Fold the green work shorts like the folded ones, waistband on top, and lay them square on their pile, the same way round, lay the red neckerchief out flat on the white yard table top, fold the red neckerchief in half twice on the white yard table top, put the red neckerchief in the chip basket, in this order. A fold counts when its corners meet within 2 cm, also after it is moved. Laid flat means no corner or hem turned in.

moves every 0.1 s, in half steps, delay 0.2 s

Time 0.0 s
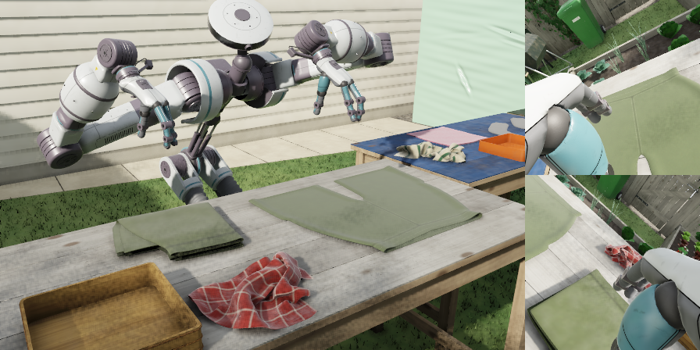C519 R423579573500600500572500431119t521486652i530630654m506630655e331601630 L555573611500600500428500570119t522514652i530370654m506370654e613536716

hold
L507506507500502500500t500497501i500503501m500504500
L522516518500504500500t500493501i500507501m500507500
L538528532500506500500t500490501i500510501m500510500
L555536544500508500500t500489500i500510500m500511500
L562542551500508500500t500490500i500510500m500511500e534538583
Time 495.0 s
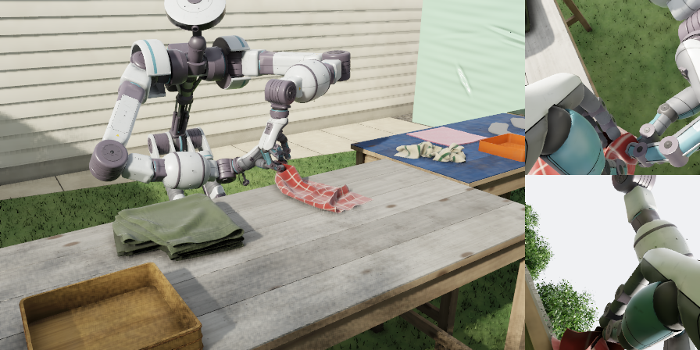C519 R516627660566504425548422539000t519550653i531561654m506563655e365618642 L516623650545584531569445547026t521465653i530418655m505418655e577551733

L496496492e494490491
L492488487
L494480484
L502474487498498503500
L513470495491496509500
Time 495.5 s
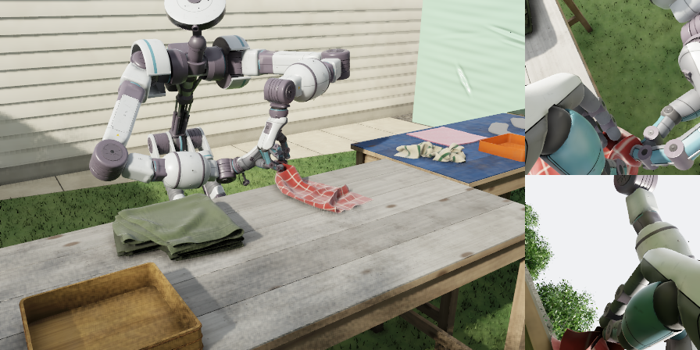C519 R516627660566504425548422539000t519550653i531561654m506563655e365617642 L515622648545584531569445547026t521465653i530418655m505418655e576550732

L522472503489494512500
L526474509491494513500
L526476509491494513500
L527476507489490512500
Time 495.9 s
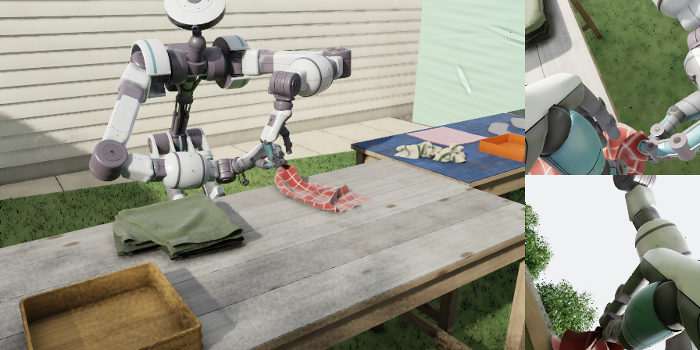C519 R516627660566504425548422539000t519550653i531561654m506563655e365617642 L517616647539588528571452552026t521465653i530418655m505418655e578549736

L529478508489488512500
L529480511488484514500
L531482512488484514500e524502559
L531482512488482514500
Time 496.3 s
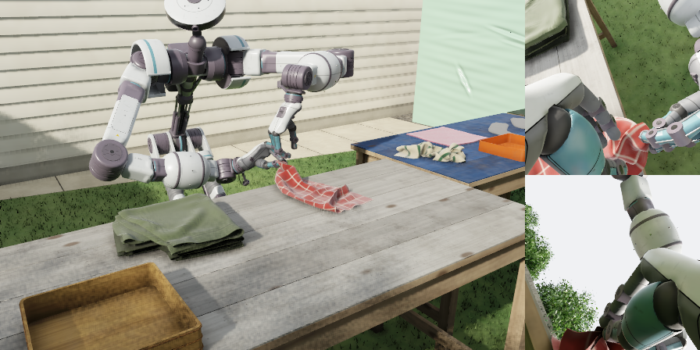C519 R516628660566504425548422539000t519550653i531561654m506563655e365617642 L522612648530592524571462560026t521465653i530418655m505418655e583550745

L529482511488484514500
L526486511489486512500
L522490511491490509500
L515492506494492505500
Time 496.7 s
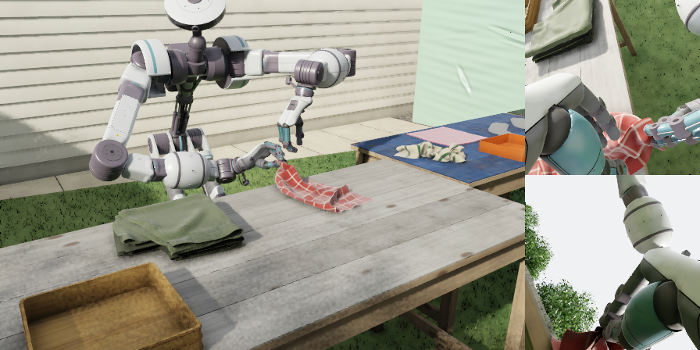C519 R516627660566504425548422539000t519550653i531561654m506563655e365618642 L528608650518597519566474570026t521465653i530418655m505419655e587551757

L508494503
L502498501499498502500
L500500500
hold
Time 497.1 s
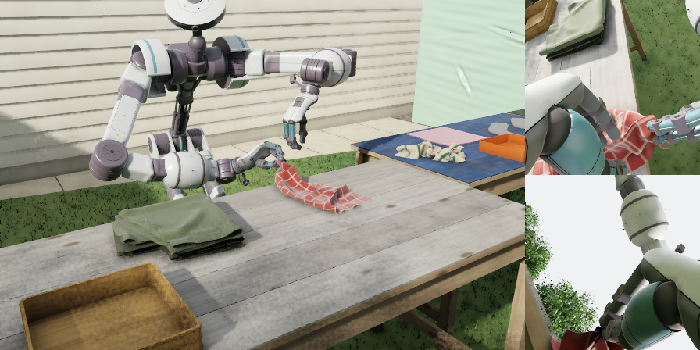C519 R516627660566504425548422539000t519550653i531561654m506563655e365618642 L530607651514598516563479574026t521465653i530418655m505419655e589552763

hold
R495498497501500498500 L507508500t500497500i500503500m500504500
R490496493505500496500 L513518499499498502500t500493500i500507500m500506500
R484494491509500494500 L520528499498498503500t500490500i500510500m500506499
R481492489512500494500e484494498 L522536501496498502500t500496500i500505500m500506499
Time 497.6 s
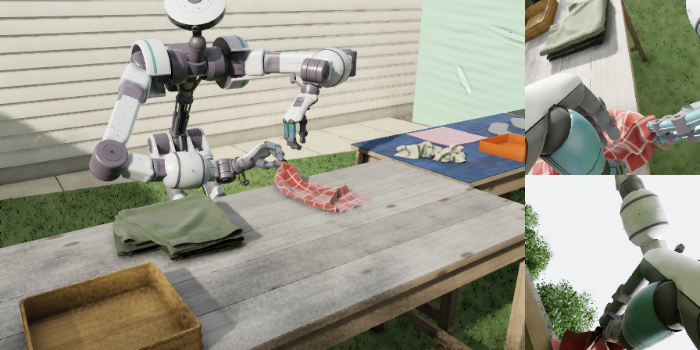C519 R516627660566504425548421539000t519550653i531561654m506563655e365618642 L531607651514598516563479575025t521465653i530419655m505419655e589552764

R481492489512502494500 L522540501496498502500t500496500i500504500m500505500
R485492490512502494500 L518542498496496502500t500498499i500502499m500501500e502516514
R490496493512500494500 L514544498496496502500t501489497i499508498m501503499e502514514
R495498497508500496500 L510544497496498502500t500499500i500501500m500501500e502516511
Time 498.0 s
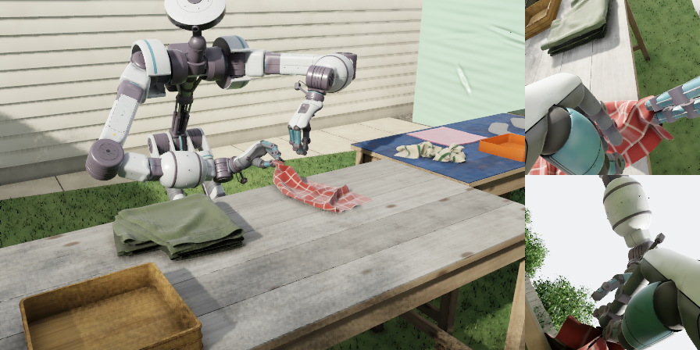C519 R513626658566506425545417533000t519550653i531561654m506563655e362617642 L534614651512598514562482576010t521458653i530427655m505427654e590556767

L504546498498500503500t500496499i500503499m500503499e499524504
R500500500501502498500 L502546497t499505502i500497501m500500501e498520499
L501540496497500500500t500503501
L498538496
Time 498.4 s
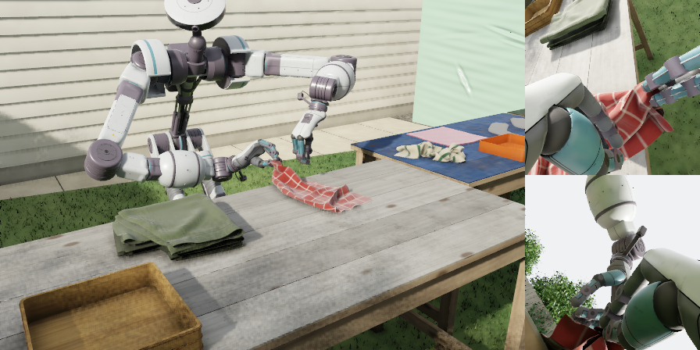C519 R511626657566509426543414528000t519550653i531561654m506563655e361617643 L536623651510599512562485577002t522452652i530431654m506429654e590560768

L498526496
L497518498499500502500
L498508499
hold
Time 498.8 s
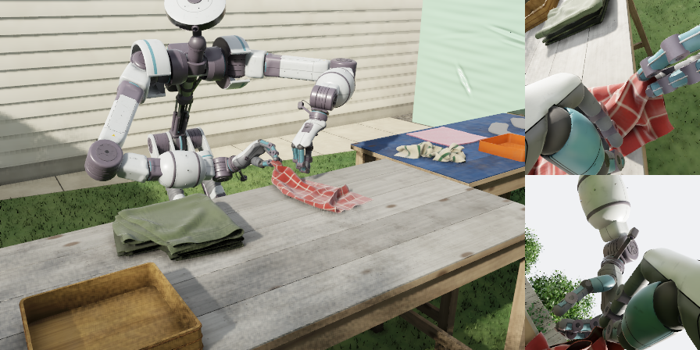C519 R511626657566508425542414528000t519550653i531561654m506563655e361618643 L536630650509599511562486577006t522455653i529429654m506429655e590563768

hold
L500500500
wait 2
L499510502
L497520505
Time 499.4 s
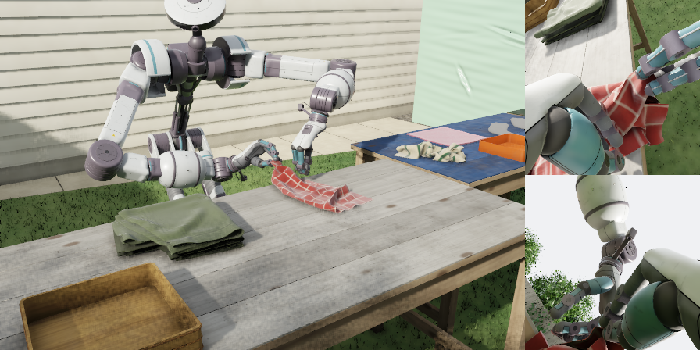C519 R511626657566508425542414528000t519550653i531561654m506563655e361618643 L536632649509599511562486577006t522455653i529429654m506429655e590564768

L497528508
L498524506
L499516504
hold
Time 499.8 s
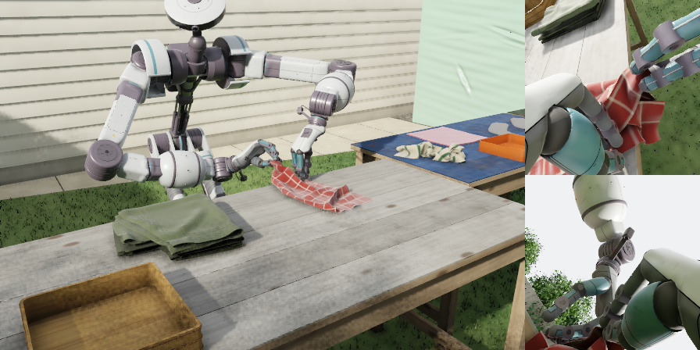C519 R511626657566508425542414528000t519550653i531561654m506563655e361618643 L536635650508599511562486578006t522455653i529429654m506429655e590565768

hold
L500500500
hold
L500502500
L500504500
L500506500
L502506501
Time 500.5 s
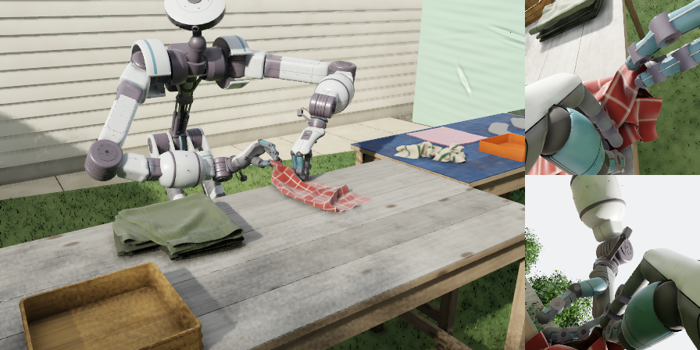C519 R511626657566508425542414528000t519550653i531561654m506563655e361618643 L536637651508599511562486577006t522455653i529429654m506429655e590566769

L502506501
L502506501
hold
hold
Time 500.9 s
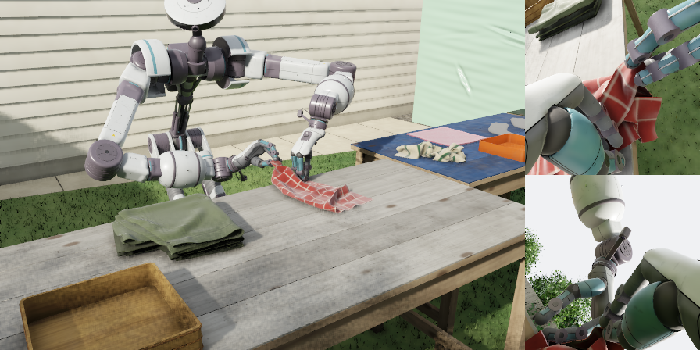C519 R511625657566508425542414528000t519550653i531561654m506563655e361618643 L536638651508599511562486577006t522455653i529429654m506429655e589567769

hold
Li501498501
hold
Lm500500499
hold
R498500499
R490492493503498500500
R480482486507498497500 Li500497501m500500501
R467472474509498494500
R459468468513498492500e453472494
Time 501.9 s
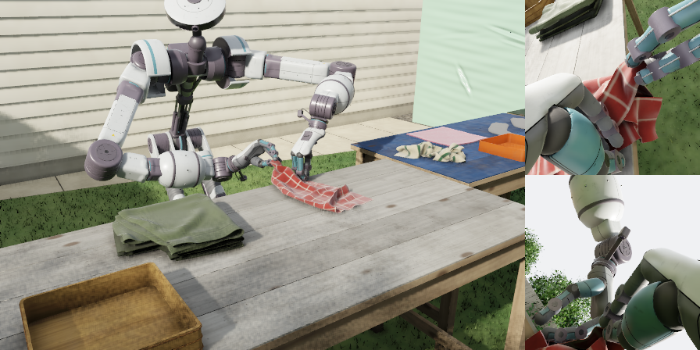C519 R511625657566509426542413527000t519551653i531561654m506563655e360617643 L536638651508599510562487578005t522455653i530430654m506429654e590567769

R451468463513500492500e446466493
R449474461513500492500e442466498 Li500497501
R446484462513500492500e439470503
R445490461513498492500e439470506 Li500496501
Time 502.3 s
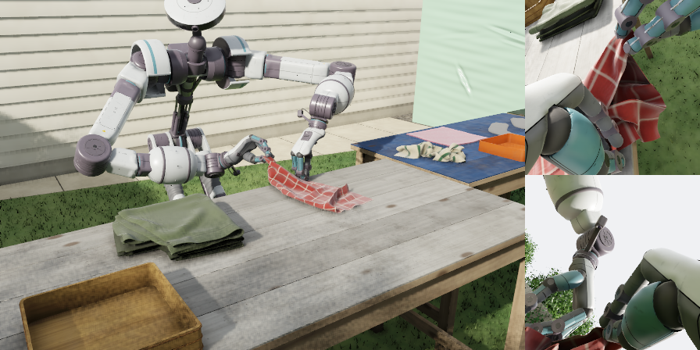C519 R503619651568512427538410521000t519551653i531561654m506563655e351612642 L536638651508599510562487578005t522455653i530430655m506429655e590567769

R445496461512500494500e441472507
R445500461510500493500e443474511
R443504462510502493500e446476513
R443506462510502493500e448476515
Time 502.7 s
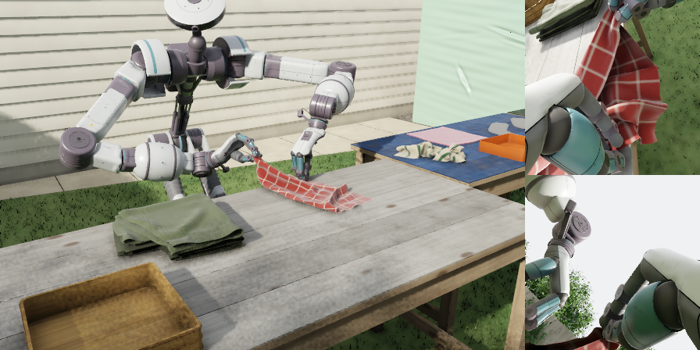C519 R492617643569515429533407513000t519551653i531561654m506563655e338605643 L536638651508599510562487578005t522455653i530429654m506429655e590567769

R443506462510502493500e451476514 L500506500
R445510463510502493500e451476514
R448512466509502494500
R456512472506500495500 Li500496501
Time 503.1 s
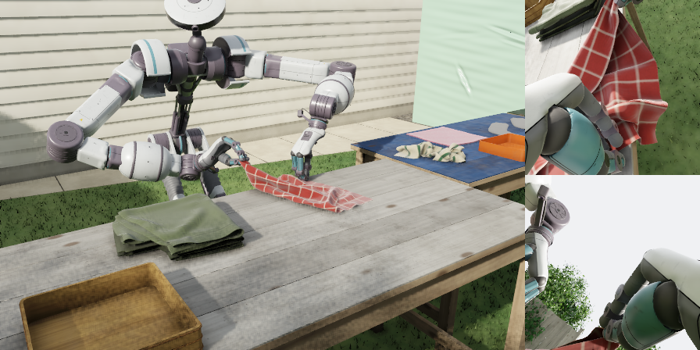C519 R480618636569516430528404506000t520551653i531561654m506562655e328600646 L536638651508599510562487578005t522455653i530429654m506429655e590567769

R466512478505500496500
R477510484
Li501495501
R498502496501502498500
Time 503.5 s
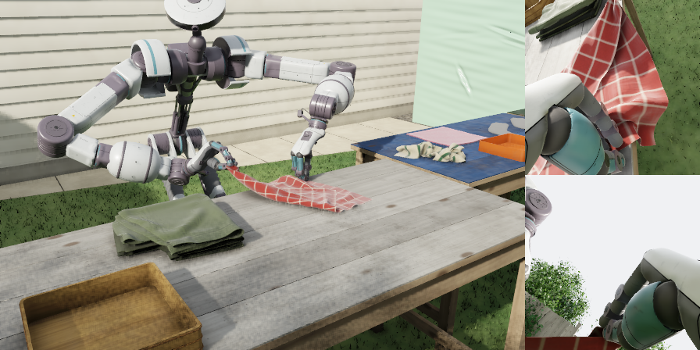C519 R471620630570517431525403501000t520551653i531561654m506562655e320596649 L536638651508599510562487577005t522455653i530429654m506429655e589567769

hold
Li500496502
R500500500
Lm500499500
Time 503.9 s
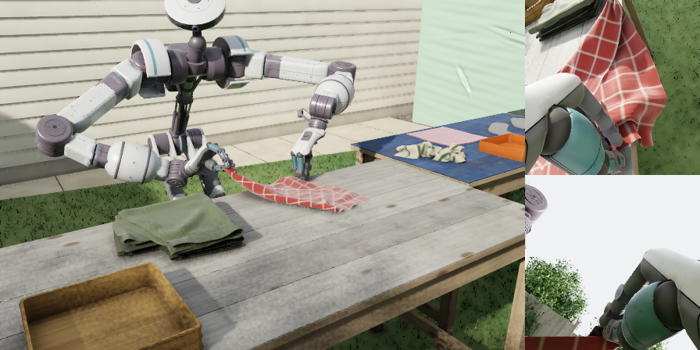C519 R469620629569517430524403500000t520551653i531561654m506562655e319596649 L536638651508599510562487578006t522455653i530429654m506429655e589567769

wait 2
L500498500500496500500i500495501
L500494500500492500500
L501484498500486500500
L500478497497484500500i500501500
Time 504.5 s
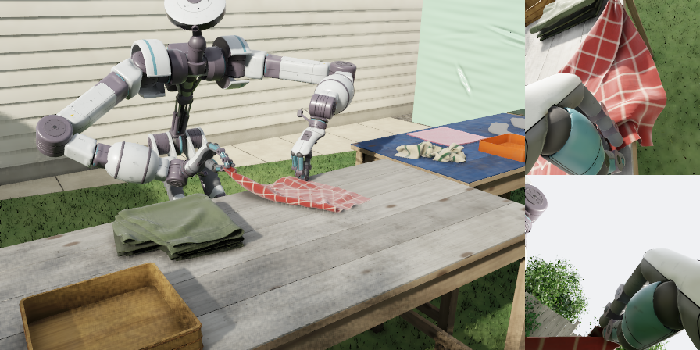C519 R469620629569517430524403500000t520551653i531561654m506562655e319596649 L536637651508599511561487578007t522455653i530427655m506428655e590566769

L500482497497488500500i500504499
L500494500
hold
hold
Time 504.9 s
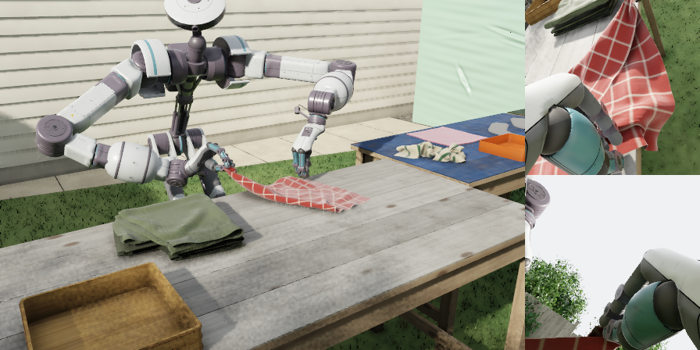C519 R469620629569517430524403500000t520551653i531561654m506562655e319596649 L536634651507599510553488584007t522455653i530427655m506428655e590565771

L498498499500492500500t500504500i500497500m500497500
L500494497497482500500t500507500i500493500m500493500
L501490496497472500500t500510500i500490500m500490500
L502488494496466502500t500511500i500489500m500489500
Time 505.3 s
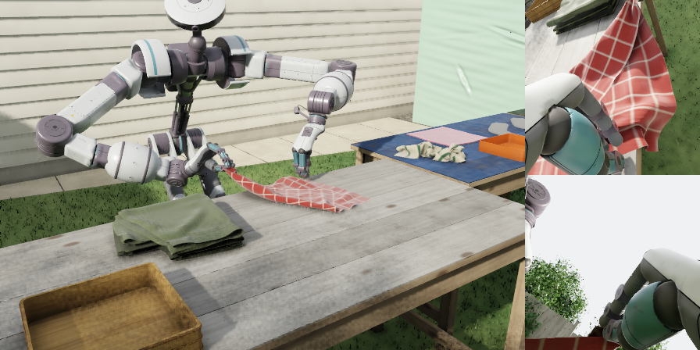C519 R469620629569517430524403500000t520551653i531561654m506562655e319596649 L536634650506599510550488585009t522457653i530427655m506427655e590565771

L503488492494464501500t500512500i500489500m500489500e501492506
L503490492494462501500t500512500i500488500m500489500e501494506
L502492494496462499500t500510500i500490500m500490500e500498503
L501492496496462499500t500507500e500500503
